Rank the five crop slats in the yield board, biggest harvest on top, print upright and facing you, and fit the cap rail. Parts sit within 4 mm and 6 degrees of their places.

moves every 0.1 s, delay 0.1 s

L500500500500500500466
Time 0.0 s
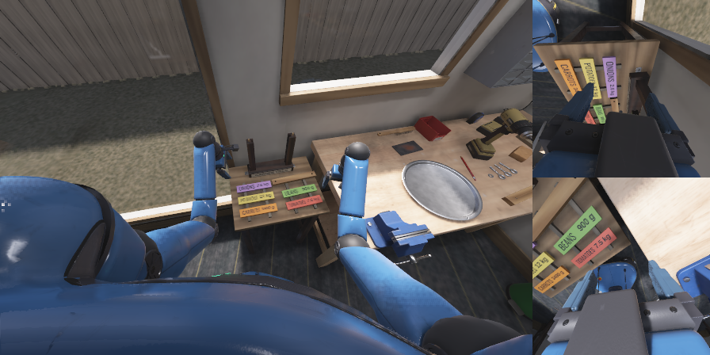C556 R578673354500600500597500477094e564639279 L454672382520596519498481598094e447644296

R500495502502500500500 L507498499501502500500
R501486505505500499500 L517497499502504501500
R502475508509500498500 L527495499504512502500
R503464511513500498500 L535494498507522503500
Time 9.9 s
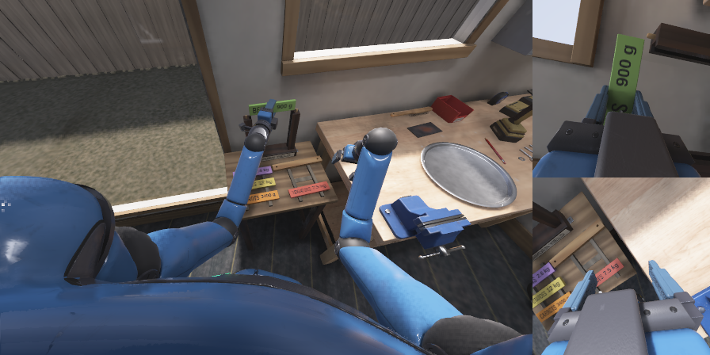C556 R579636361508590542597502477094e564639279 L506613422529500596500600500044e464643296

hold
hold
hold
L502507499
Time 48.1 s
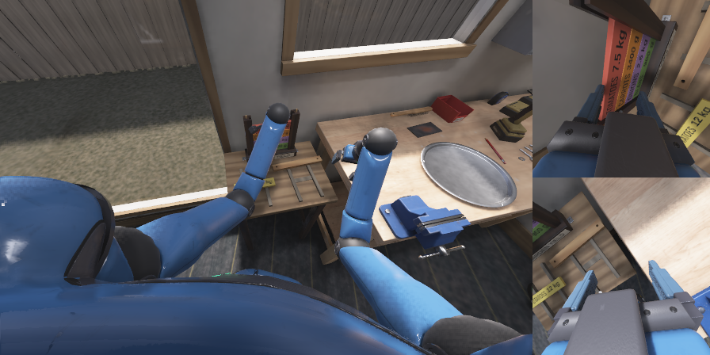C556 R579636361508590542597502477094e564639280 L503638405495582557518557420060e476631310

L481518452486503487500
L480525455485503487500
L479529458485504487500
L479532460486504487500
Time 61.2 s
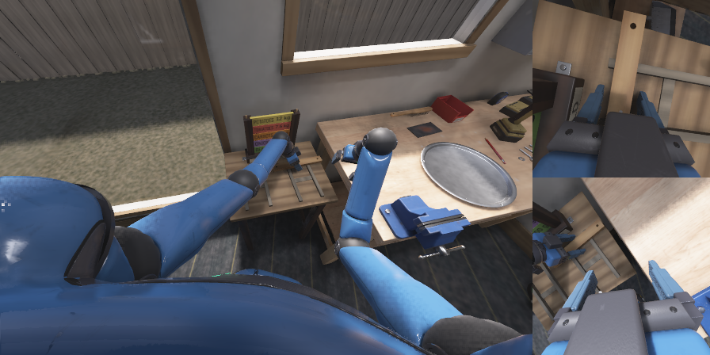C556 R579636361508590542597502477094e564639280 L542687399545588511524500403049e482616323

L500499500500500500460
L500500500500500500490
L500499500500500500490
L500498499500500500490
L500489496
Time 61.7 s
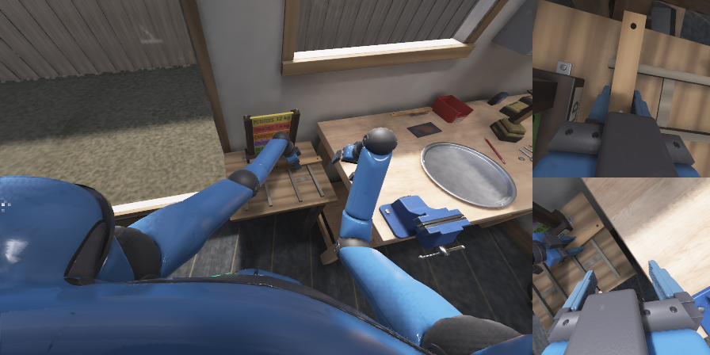C556 R579636361508590542597502477094e564639280 L542687399545588511524500403039e482616323

L499477493
L496463489
L493452488500501500500
L488449491
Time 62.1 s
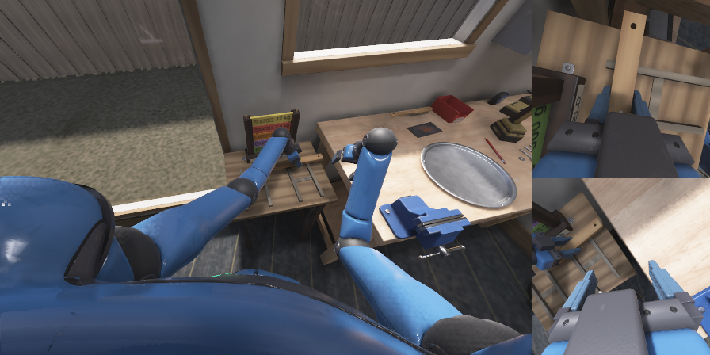C556 R579636361508590542597502477094e564639280 L541675396545588512524500403039e479624316

L484449494499501500500
L481450498
L479451501500501500500
L476452505500502500500
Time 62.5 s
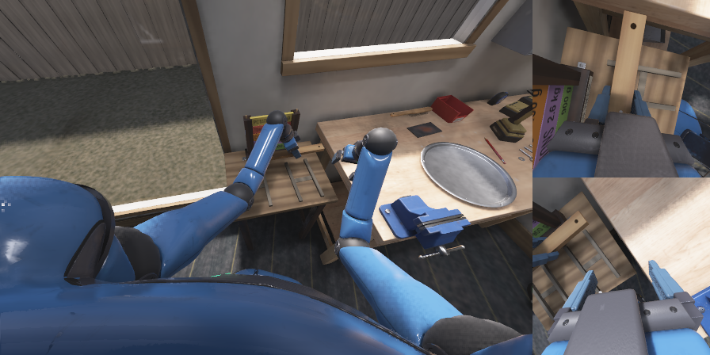C556 R579636361508590542597502477094e564639280 L534653394545588511523500403039e476624318

L474453508
L472455513499501500500
L471458517
L471462523500501500500
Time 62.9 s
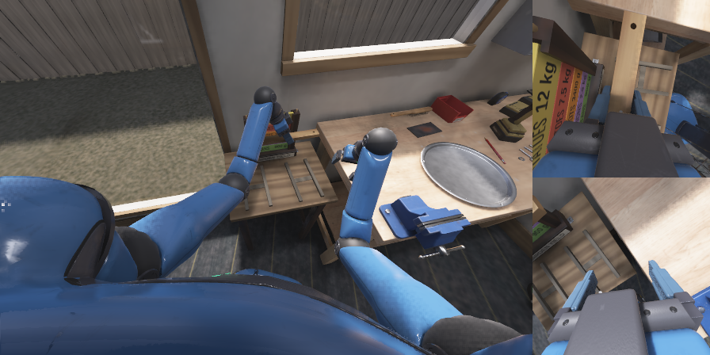C556 R579636361508590542597502477094e564639280 L522633398546588510521500402039e472616326

L471466528500501500500
L474474534500501500500
L478483538
L485491532
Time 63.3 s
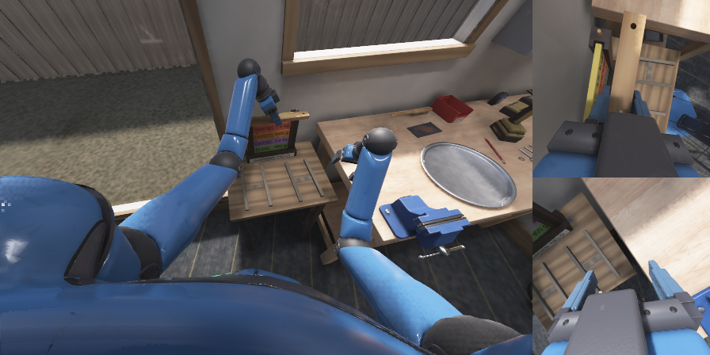C556 R579636361508590542597502477094e564639280 L510620412546588509520500402039e467600338

L492497522
L497500511
L500499503
hold
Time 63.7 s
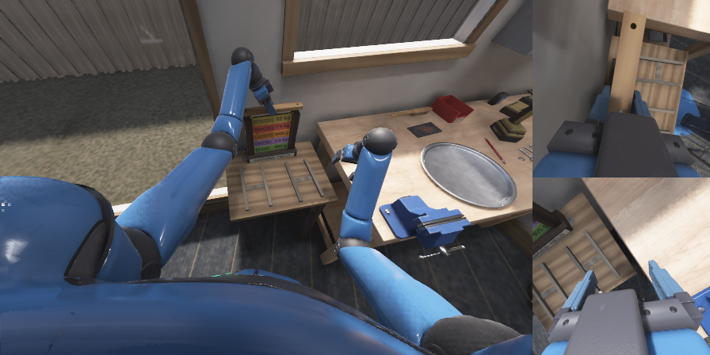C556 R579636361508590542597502477094e564639279 L507619420546588509520500402039e466594340

hold
hold
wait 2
L500503500
L500505500500501499500
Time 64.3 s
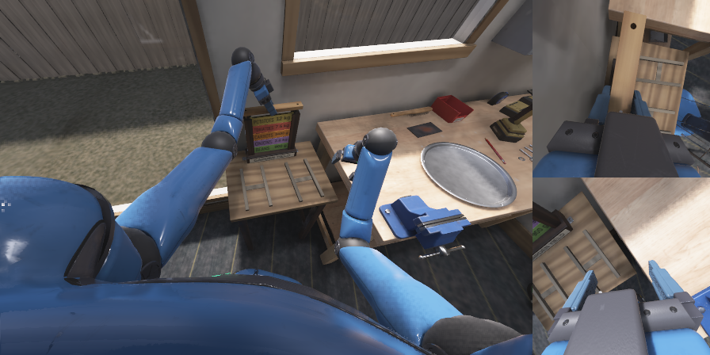C556 R579636361508590542597502477094e564639280 L507619420546588509520500402039e466594340

L500503500
hold
hold
L500502499
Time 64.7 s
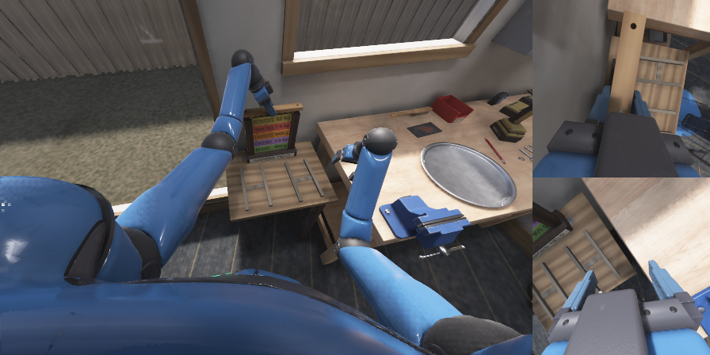C556 R579636361508590542597502477094e564639280 L507620420547588509519500402039e466594340

L500506499499499500500
L500507500
L500507500
L500507499
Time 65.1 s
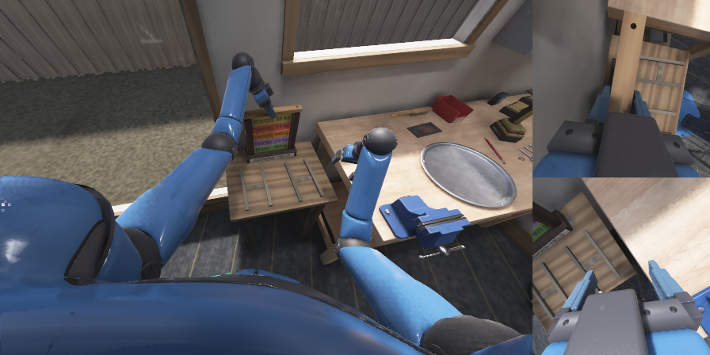C556 R579636361508590542597502477094e564639280 L507623420547588508520499402039e465595340

L500506499
L500503500
hold
hold
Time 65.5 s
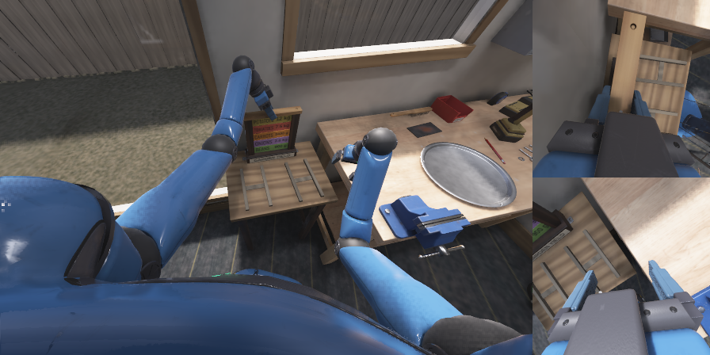C556 R579636361508590542597502477094e564639280 L507624420547588509520500402039e465596340

hold
L500503500500500500521
hold
hold
hold
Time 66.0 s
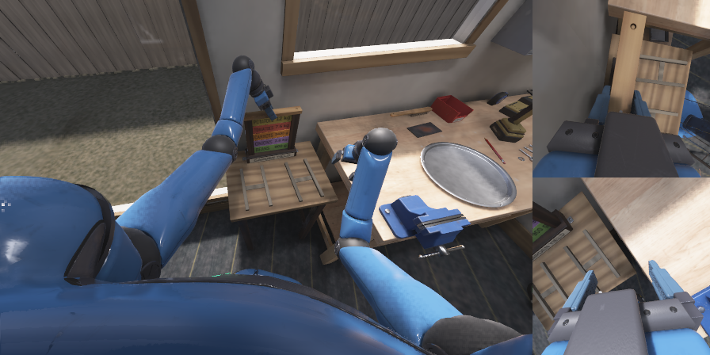C556 R579636361508590542597502477094e564639280 L507625420546588509520500402046e465596340

L500501500
hold
L500493499
L500483499501500500500
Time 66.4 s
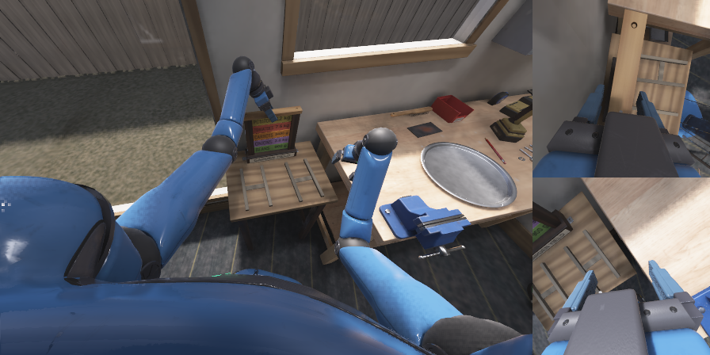C556 R579636361508590542597502477094e564639280 L507624420547588509520500402060e465596340

L501475497506500501500
L502473493512500503500
L503477486516500504500
L504483479517500503500
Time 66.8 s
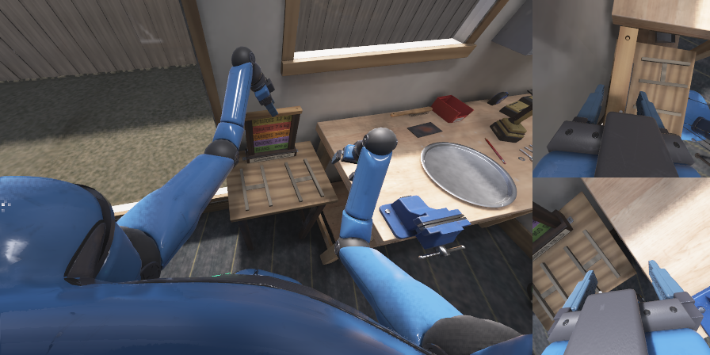C556 R579636361508590542597502477094e564639279 L508613417543587523520516403060e467603336

L505490474517500503500
L506493473518501504500
L505495473518501504500
L505496474517500503500
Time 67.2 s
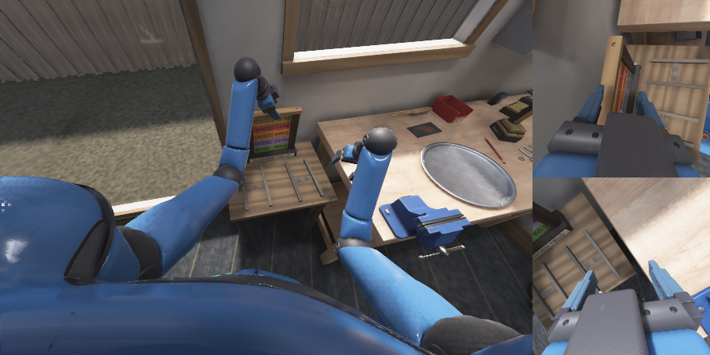C556 R579636361508590542597502477094e564639280 L510610405539579546518543411060e470620324

L505496477513500503500
L504498481508500502500
L503499487504500501500
hold
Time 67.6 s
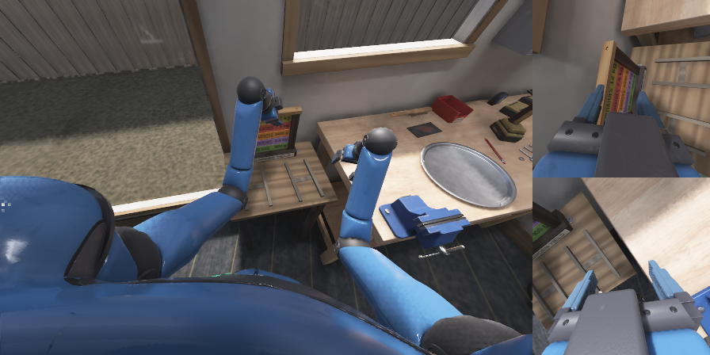C556 R579636361508590542597502477094e564639280 L512608397537573558516556419060e472628316

hold
hold
hold
hold
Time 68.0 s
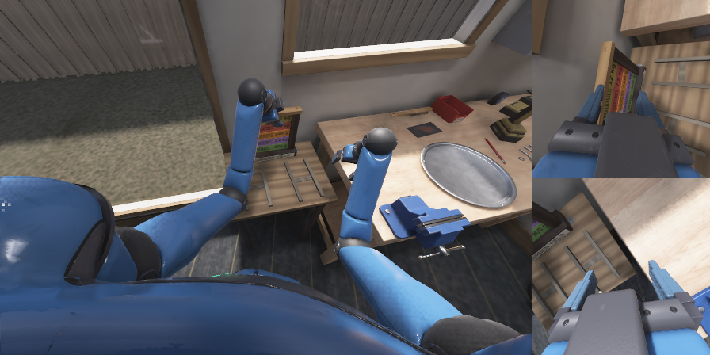C556 R579636361508590542597502477094e564639280 L512608397537573557516556419060e472627316

hold
hold
hold
hold
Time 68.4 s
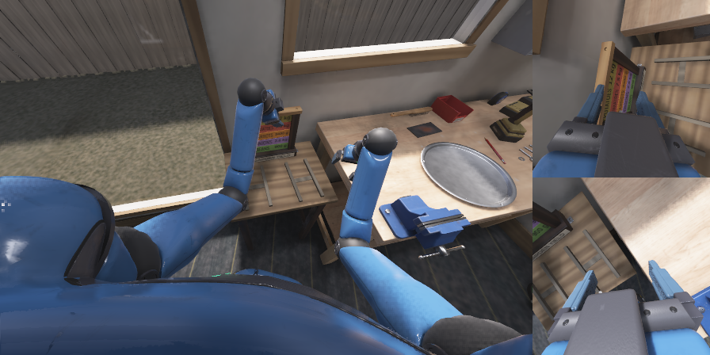C556 R579636361508590542597502477094e564639280 L512608397537573557516556419060e472627316

hold
hold
hold
hold
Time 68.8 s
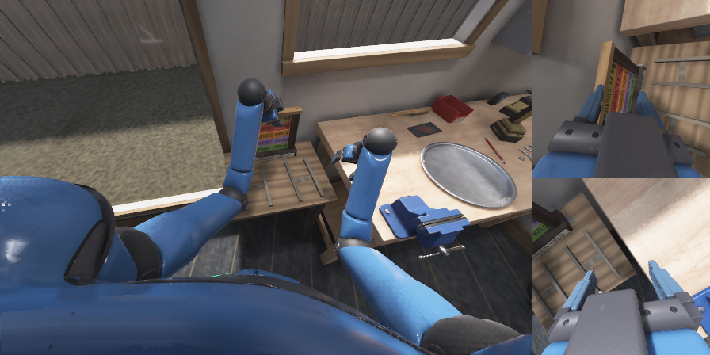C556 R579636361508590542597502477094e564639280 L512608397537573557516556419060e472627316

done
